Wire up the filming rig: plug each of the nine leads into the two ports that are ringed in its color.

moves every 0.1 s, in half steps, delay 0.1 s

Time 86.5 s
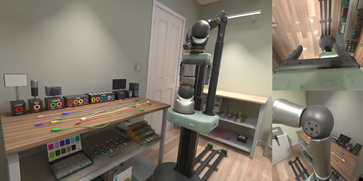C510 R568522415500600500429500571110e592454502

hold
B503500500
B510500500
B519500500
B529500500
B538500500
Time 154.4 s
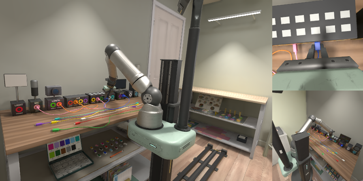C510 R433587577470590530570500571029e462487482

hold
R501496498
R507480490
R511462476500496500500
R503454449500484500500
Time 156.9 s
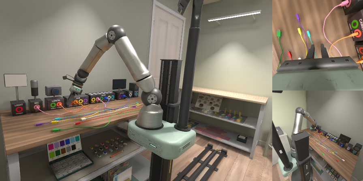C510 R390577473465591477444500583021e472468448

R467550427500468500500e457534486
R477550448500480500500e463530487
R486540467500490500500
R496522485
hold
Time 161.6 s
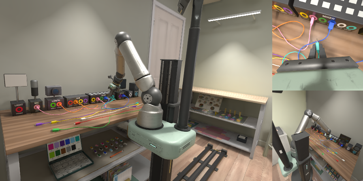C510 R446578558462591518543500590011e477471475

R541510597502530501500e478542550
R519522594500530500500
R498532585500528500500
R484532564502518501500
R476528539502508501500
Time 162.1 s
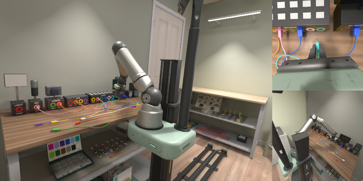C510 R455583583469591528567501574011e471483489

R483518518501504498500
hold
hold
hold
R497498501
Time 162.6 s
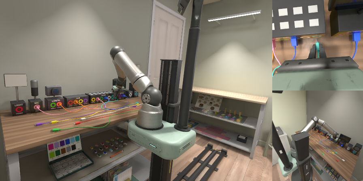C510 R452587588470591530570500571011e468489492

R495498504
R493498507499500502500
R490500508
R487500513
R482500517
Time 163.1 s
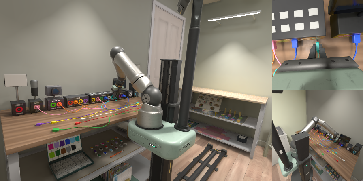C510 R450587590470591529570501571011e467490493

R483500515
R487500513
R488500511503500502500
hold
hold
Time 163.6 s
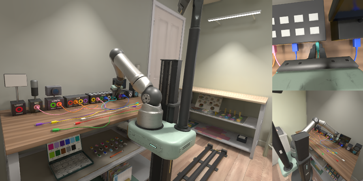C510 R448586592470591529570501571011e466492495

R485500512
R480500516
R479500517
R482500517
R490502508
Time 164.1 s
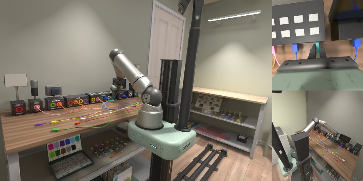C510 R448586592471592528571501571011e466493495

R498502499
R499500497
R499500497
hold
hold
R501500498500498500510
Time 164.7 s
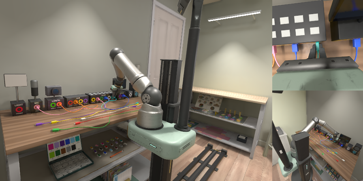C510 R448587592470590530571500571011e467491494

hold
R501500498
hold
R502492497
R508476491
R518460483e506474477
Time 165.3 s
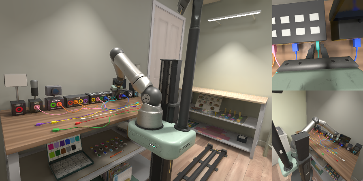C510 R448586592470590530570500572021e467491494

R528454473
R532460466
R534468467
R525480476
R512492489
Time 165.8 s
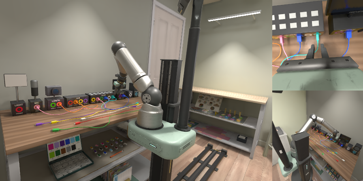C510 R455576584469590530570500572021e471481487

hold
hold
hold
B495500500
B484500500
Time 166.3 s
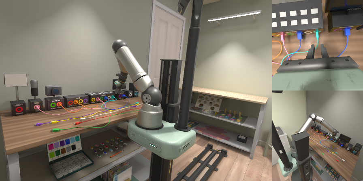C510 R457574583470590530570500571021e472479485

B468500500
B455499500
B448499500
B449500500
B457500500
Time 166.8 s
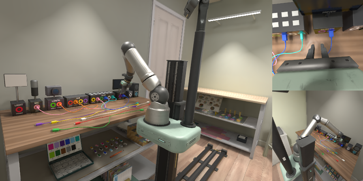C510 R472575598470590530570500571021e485479499

B470500500
B486500500
hold
hold
hold
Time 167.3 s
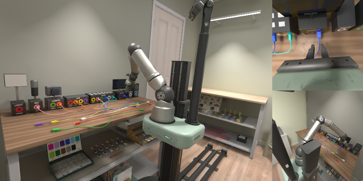C510 R479575606469590530570500572021e495479509

hold
hold
R509502494500512500503
R518504488500524500500
R520504484500532500500
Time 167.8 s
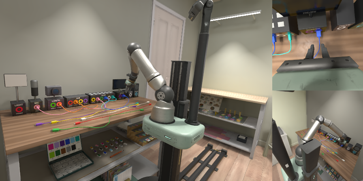C510 R480575605471591531574500567024e494479507

R523504484500536500500
R524504482500538500500
R524504482500538500500
R523504484500538500500
R523504484500538500500
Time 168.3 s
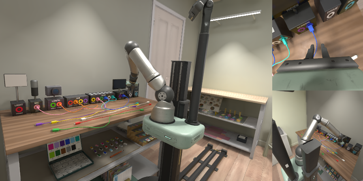C510 R487576600483590539593501538024e490478500

R523504484498538499500e463518468
R523504484499538497500e459524471
R521506483501538498500e461524472
R524506482500536500500e463528473
R523508484500536500500
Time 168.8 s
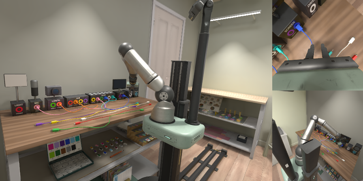C510 R493577596499590543600500503024e481482492

R523508484500538500500
R521508483500538500500
R521512483500538500500
R522514486500538500500
R522514486498538499500
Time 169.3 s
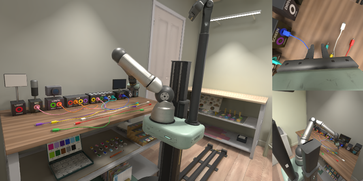C510 R499580591514590540594501467024e472492486

R519516486498538499500
R517518485500538500500
R518518488500536500500e472548498
R515520488500532500500
R515524488500522500500
